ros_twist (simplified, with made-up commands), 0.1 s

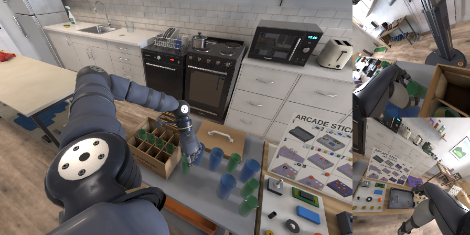R 451 -217 1270, 0 0 -100, 100 0 0, 96, tips 15 -12 123, 21 106 124, 4 106 125, -13 107 122, -28 104 102. L 343 335 908, 0 0 -100, 23 97 0, 25, tips 15 -19 125, 15 -74 126, 6 -43 74, -10 -41 66, -22 -39 60. Base. Head 54 42. Camera 99 68 1475, 43 60 -67, 81 -58 0

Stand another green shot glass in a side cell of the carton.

right_twist: {linear: {x: 0.000, y: 0.000, z: 0.000}, angular: {x: 0.00, y: 0.00, z: 0.00}}
right_gripper: {position: 0.096}
right_thumb: {thumb_x: 0.000, thumb_y: 0.000, thumb_z: 0.000}
right_index: {index_x: 0.000, index_y: 0.000, index_z: 0.000}
right_middle: {middle_x: 0.000, middle_y: 0.000, middle_z: 0.000}
right_ring: {ring_x: 0.000, ring_y: 0.000, ring_z: 0.000}
right_little: {little_x: 0.000, little_y: 0.000, little_z: 0.000}
left_twist: {linear: {x: 0.000, y: 0.000, z: 0.000}, angular: {x: 0.00, y: 0.00, z: 0.00}}
left_gripper: {position: 0.008}
left_thumb: {thumb_x: 0.000, thumb_y: -0.051, thumb_z: -0.019}
left_index: {index_x: -0.001, index_y: 0.052, index_z: -0.019}
left_middle: {middle_x: 0.000, middle_y: 0.000, middle_z: -0.010}
left_ring: {ring_x: 0.000, ring_y: 0.000, ring_z: -0.010}
left_little: {little_x: 0.000, little_y: 0.000, little_z: 0.000}
cmd_vel: {linear: {x: 0.000, y: 0.000}, angular: {z: 0.00}}
head: {pan: 0.00, tilt: 0.00}
